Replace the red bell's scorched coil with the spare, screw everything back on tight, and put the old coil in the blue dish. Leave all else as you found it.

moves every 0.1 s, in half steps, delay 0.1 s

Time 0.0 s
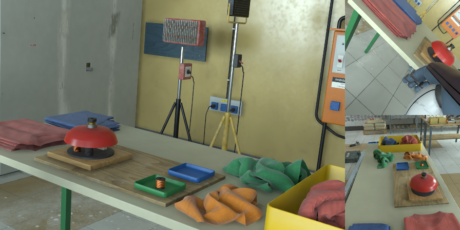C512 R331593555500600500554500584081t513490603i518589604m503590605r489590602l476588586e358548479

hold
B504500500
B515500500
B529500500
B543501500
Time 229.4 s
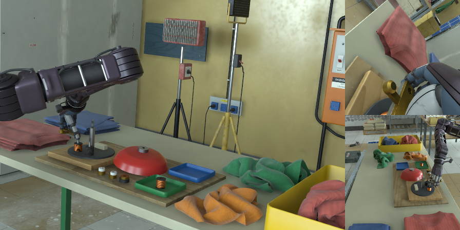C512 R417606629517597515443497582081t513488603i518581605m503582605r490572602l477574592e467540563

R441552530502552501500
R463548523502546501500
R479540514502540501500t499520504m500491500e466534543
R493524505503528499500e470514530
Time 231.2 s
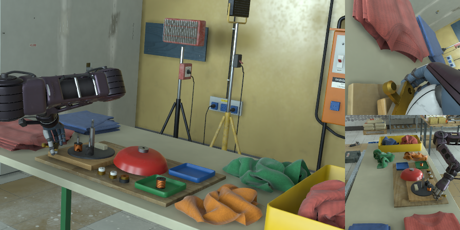C512 R406619634522597508484496599081t512488603i518581605m503582605r490572602l477574592e457553578

R497506501
hold
R498498499
Rt500519504
hold
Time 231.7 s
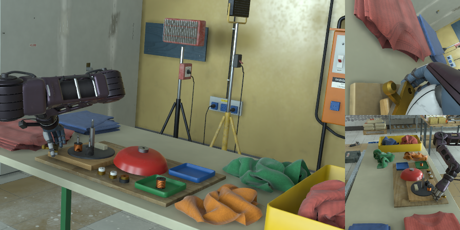C512 R406621635522597508484496599081t512488603i518581605m503582605r490572602l477574592e457554578

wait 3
R498500499t501512503i500490501m500494500
Rt500503501i500498500m500499500
Rt500499499i500502500m500502500r500502500l500501500
Rt500497498i500504500m500504500r500504500l500504499
Rt500495497i500508499m500509499r500510500l500508497
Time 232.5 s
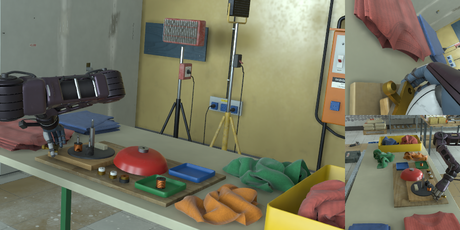C512 R406621635522597508484496599081t512486602i518583605m503583605r490573602l477575592e457554578

Rt500487492i500520491m500519492r500527493l500521488
Rt499489493i500516491r500526492
Rt500495496r500519493
Rt501500500
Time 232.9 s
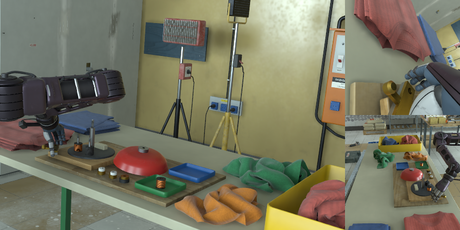C512 R406621635522597508484496599081t511475595i518600597m503601599r490599596l477594581e457554578

Rt501502501l499504496
hold
R498498499
hold
R499498497i500500501
R497496496
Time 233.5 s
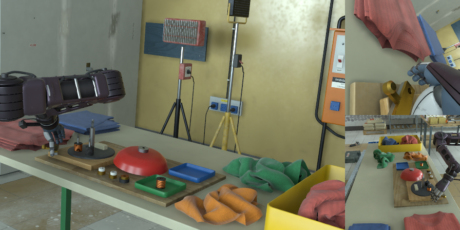C512 R406621634522597508484496599081t512477596i518602596m503603597r490603595l477597579e457554578

R499490497
R498482499
R498474499
R498468499
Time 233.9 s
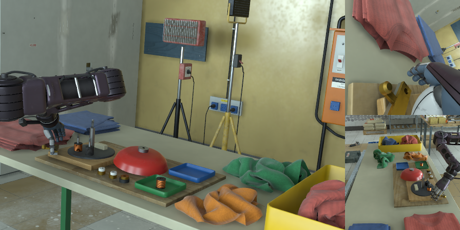C512 R406618634522597508484496599081t512477596i518602597m503603597r490603594l476597579e457553578

R498462499
R497458501
R497466501
R498476499
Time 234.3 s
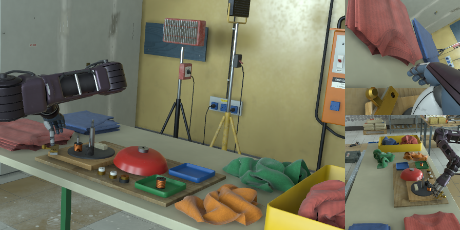C512 R406610634522597508484496599081t512477596i518602597m503603597r490603594l476597579e458548576

hold
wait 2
Rl500502498
Rt500501502i500497502m500499501r500497501
Rt501505504i501493505m501495503r499477505l500491506
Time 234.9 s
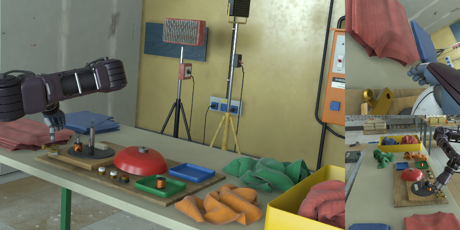C512 R406608634522597508484496599081t512477596i518602597m503603597r490603595l476598578e458546576

Rt502509506i502489507m502491506r500442491l502462511
Rt502511506i502489506m502489507r502437467l505439492
Rm501491505r503457458l505447468
Rt499505502r502486472l503472462
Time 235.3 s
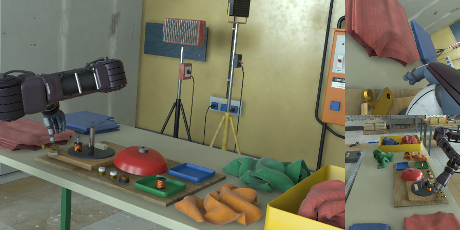C512 R406608634522597508484496599081t514486602i520591604m505593604r490539577l480547583e458546576

hold
Rr500500495l501499493
R498494499499504502500t499508501i500493501m500492500l501500497
R499478497497518505500t499512501i500488501m500488500e492478502
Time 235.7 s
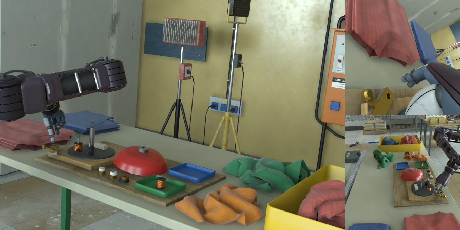C512 R406608634521597507485496599081t513491604i520587605m505588605r492534557l482532552e458546576

R501462489498532508500t500513501i500487500m500488500e486452501
R507450474499542511500t500512500i500489500m500488500e486432492
R519450460500550513500t500502500i500501500m500499500e491422479
R539464453500556516500t500508500i500497500m500495500r500500499l500500499e498422465
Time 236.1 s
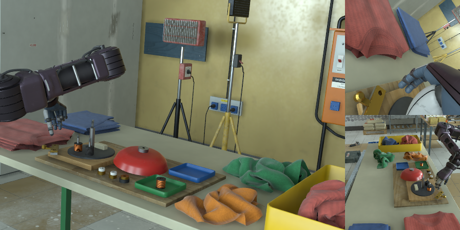C512 R408600630516599502508497600057t513504605i520573605m505574605r492534556l482533550e456537575

R561482458500558516500t500505500i500496500m500495500r500499500e505432457
R585498473503558515500t500508500i500496500m500496500r500500499e514452453
R598510491506556514500t500501500i500499500r500500501e527486458
R595516508506554514500t500503500i500498500m500498500r500501500e532514470
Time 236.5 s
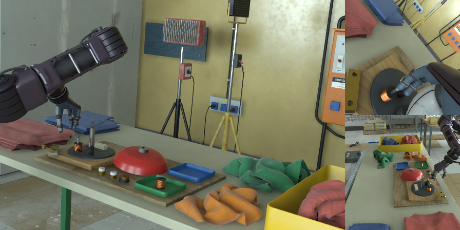C512 R422598623504600500548498588048t513510605i520571606m505571605r492534555l482533550e457524567

R581520519505550512500t500499500i500499500m500499500r500500501l500500501e526526485
R556520519507544508500i500498500e511526501
R532516513506534506500
R512508507504518502500
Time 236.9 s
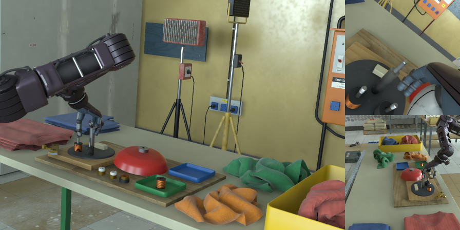C512 R437602626496600504575500566047t513510605i520570606m505570605r492534556l482533550e462528563

R501500503502506501500
hold
hold
R498500499
Rt500502500i500498500m500498500
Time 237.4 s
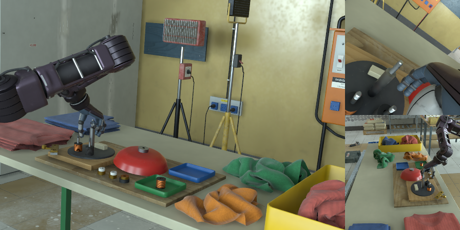C512 R438602627495600506578500562047t513510605i520569606m505570605r492534556l482533550e462529564

R498512499t500505500i500495500m500495500
R497528501
R497540501t500504500i500495500m500495500
R497546501t500504500i500495500m500495500
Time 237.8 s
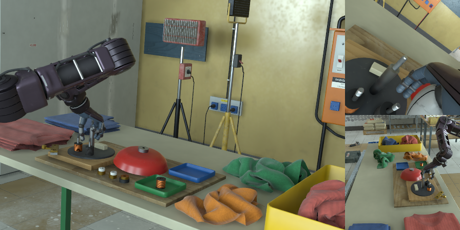C512 R438607627495600505578500563038t513514605i520564606m505565605r492534556l482533550e463532565

R497540501t500504500i500495500m500495500
R497530501t500504500i500494500m500495500
R498516499t500504500i500494500m500495500
Rt500504500i500494500m500495500
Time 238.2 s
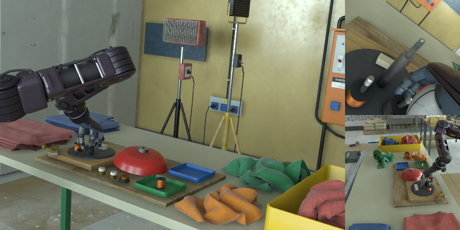C512 R438614627495600506578500563028t513518605i520558606m505559605r492534556l482533550e463537567

R498500499t500504500i500494500m500495500
Rt499500500i500498500m500495500
Rt500504499i500497499m500498499r500500499
Rt501511497i499495498m500497498r500500498l500500498
Rt501517496i499493498m500494497r500500497l501500498
Rt501516496i499493498
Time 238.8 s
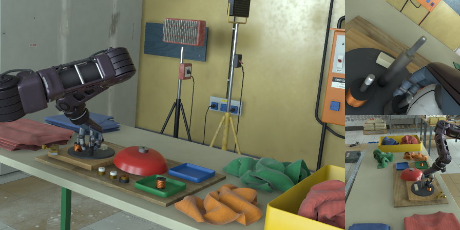C512 R438614627495600506578500563021t513521604i520554605m505556605r492534555l482533549e463537567

Ri499492498m500492497r500500498l501501498
Rt501515496r500500498
Rr500500498l500500498
R498490499r500500498l500500498e496486500
R498478499
R496464500r500500498l500500498
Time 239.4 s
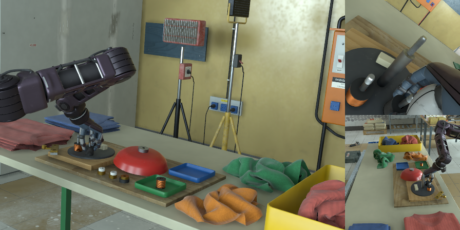C512 R438614627495600506578500563020t513522604i521553606m505555605r492534551l482533546e463536567

R497456501
R498450499r500500498l500501498
R498450499
R496450500
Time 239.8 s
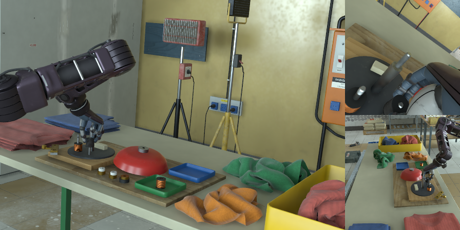C512 R438606627495600506578500563020t513522604i521553606m505555605r492534549l482533544e463531565

R497452501r500501499l500501499
R505460498
R521466495498498499500e508480473
R545478488498494499500e517488459
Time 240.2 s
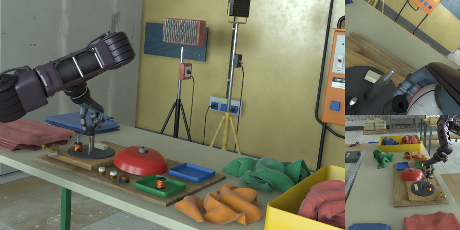C512 R438596627495600506578500563020t513522604i521553606m505555605r492534548l482535543e463526561

R570488483500494500500r500501499
R588498479502494501500
R599504476500492500500
R599510476500492500500
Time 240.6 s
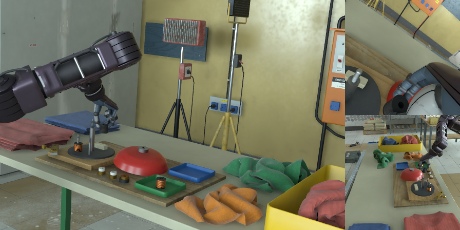C512 R455594623495600505575500566020t513522604i521553606m505555605r492535547l482535543e471528547

R601514477501492498500e536544433
R601518477501492498500e529540438
R602520475501492498500e523540444
R599520476501492498500e519544451
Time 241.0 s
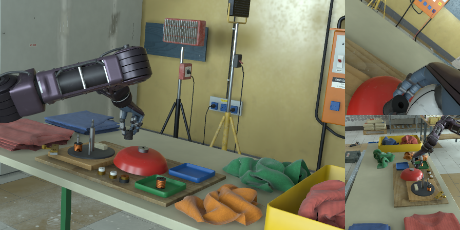C512 R474597619495600505571500570020t513522604i521553606m505555605r492535547l482535543e476534537

R599520476500492500500e516542458
R599524476500492500500e511536467
R596526477501492498500e506524480
R596528477499492497500
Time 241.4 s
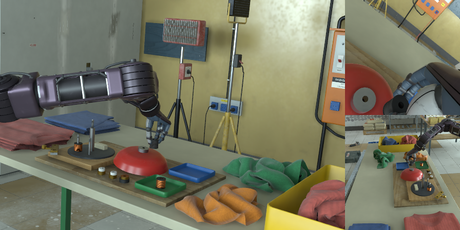C512 R495601614494600505567501574020t513522604i521553606m505555605r492535547l482535543e479542528

R596528477499492497500
R587534479500492500500
R573536483501492498500
R552534487501494498500
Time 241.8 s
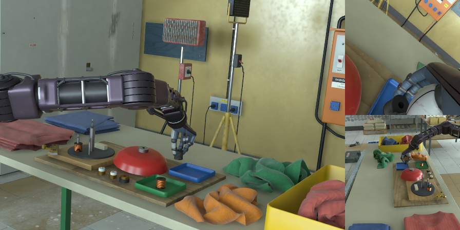C512 R515608609494600504563501578020t513522604i521553606m505555605r492535547l482535543e480548528

R529528493501494498500
R511518497t502515496r499501500
hold
hold
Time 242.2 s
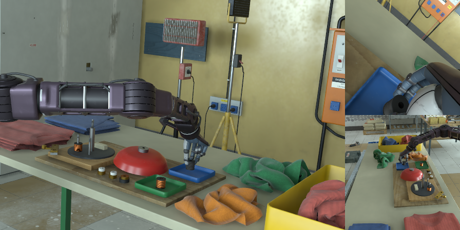C512 R523615608494600505559500580020t513522604i521553606m505555605r492535547l482535543e480553530

hold
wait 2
R496496500
hold
hold
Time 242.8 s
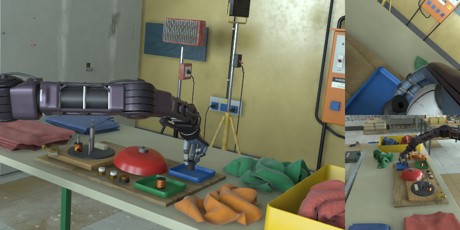C512 R523615608494600505559500580020t514521604i521553606m505555605r491536547l482535543e480553530

hold
R498500499
R498506499
R497508501
R497510501
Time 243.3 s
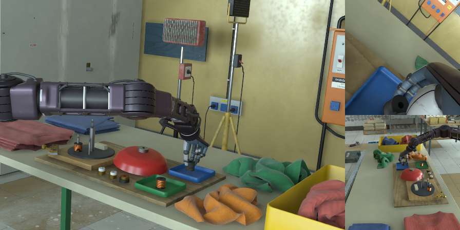C512 R523616608494600505559500580020t514521604i521553606m505555605r491536547l482535543e480554530

R498510499499500502500
R498510499
R498508499
R498508499
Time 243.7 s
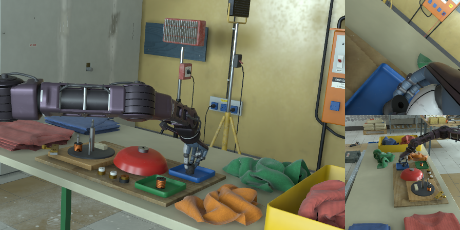C512 R523618608493600504559501580020t514521604i521553606m505555605r491536547l482535543e480555531

R498508499
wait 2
Rm500494498
Rt500507498i499496499m500497499
Rt500499500i500501500m500501500
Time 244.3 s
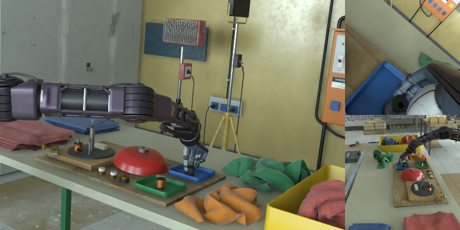C512 R523620608493600504559501580020t514521604i521553606m505555605r491536547l482535543e480556532

Rt500498500i500502500m500502500
Rt500496500i500505500m500504500
Rt500489500i500514500m500512500r500499502l500499502
Rt500488500i500514500m500512500r500498503l500499503
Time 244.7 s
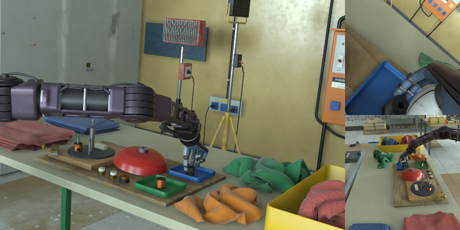C512 R523620608493600504559501580027t513518605i521557606m505558605r491536547l482535543e480556532

Rt499493500r500498505l501498503
Rr500499503l501499504
Ri499501500l500500503
Rr500500502
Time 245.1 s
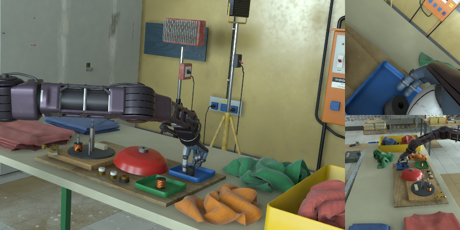C512 R523620608493600504559501580048t513509605i521569606m505569605r491534551l482533546e480556532

Rl500500501
Rl501500501
R496488500r500500502
R496476500l500500501
R494466494502502501500r500500502l500500501
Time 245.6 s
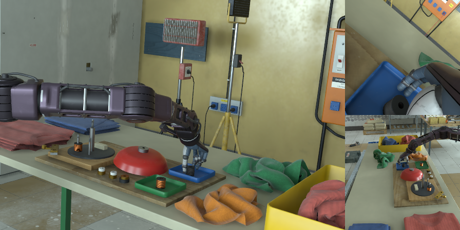C512 R523619608493600504559501580048t512509605i520569606m505569605r491534554l482533549e480556531

R487464486500506500500e500472475
R476466469500508500500e502468458
R461472450500512500500
R449484434500512500500
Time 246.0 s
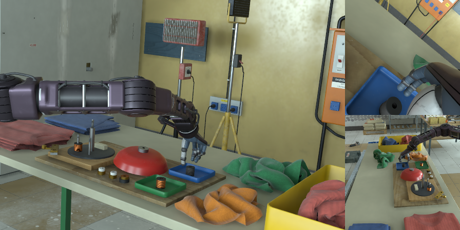C512 R520612604493600505563500578048t512509605i520569606m505569605r491534555l482533550e480549522

R443494424498514499500e494514401
R441502420498514499500e489524403
R441508420500514500500e483524409
R443512428500514500500e479520421
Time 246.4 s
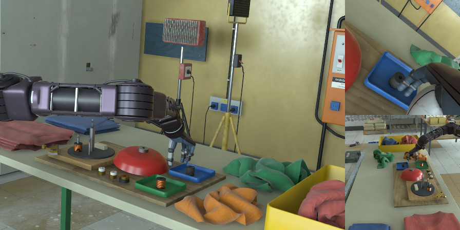C512 R510611590495600505570500572048t512509605i520569606m505569605r491534555l482533550e479552507

R452514438498514499500
R464514453497512501500
R474516468497510501500
R486514483
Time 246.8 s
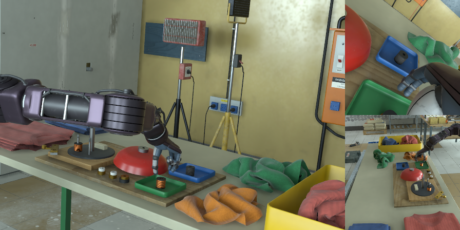C512 R500613577496600506576499565048t512509605i520569606m505569605r491534555l482533550e475556494

R494508494500502500500
R498502499
hold
hold
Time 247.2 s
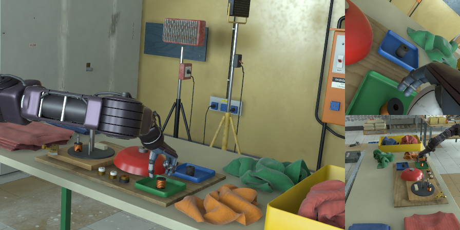C512 R499615575496600506578500563048t512509605i520569606m505569605r491534555l482533550e474557492

hold
hold
R499500502
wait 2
R499500502t500501500m500499500
R500508500t500505500i500496500m500495500
R502518501
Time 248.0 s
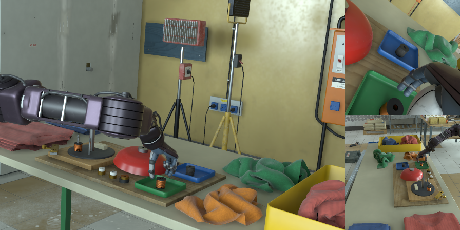C512 R499616575496600506578500563047t513509605i520569606m505569605r491534555l482533550e474556492

R502520501t500505500i500495500m500495500
R499516502t500504500i500495500m500495500
R497508501t500504500i500494500m500495500
Rt500504500i500494500m500495500
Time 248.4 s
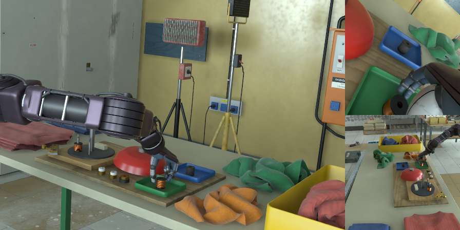C512 R500619575496600506578500563034t513516605i520562606m505561605r491534555l482533550e475557493

Rt500504500i500494500m500495500
Rt500504500i500494500m500495500
Rt500505500i500493500m500495500
Rt500505500i500493500m500495500
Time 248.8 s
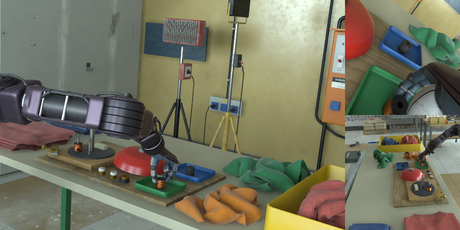C512 R499619575496600506578500563025t513519605i520556606m505557605r491534555l482533550e475557493

Rt500503499i500498499m500499499
Rt501509498i499496498m500497498r500500499l501500499
Rt501515496i499494497m500495497r500500497l501500498
Rt501516496i499493498m500493498
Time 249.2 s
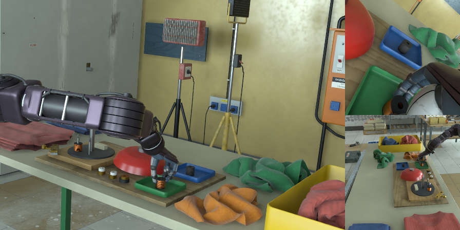C512 R499619575496600506578500563022t513520605i520554605m505556605r491534555l482533549e475557493

Rt501516496i499492498m500493498l500500498
Rr500500498l500500498
Rm500492497r500500498
R497492501r500500498l501500498
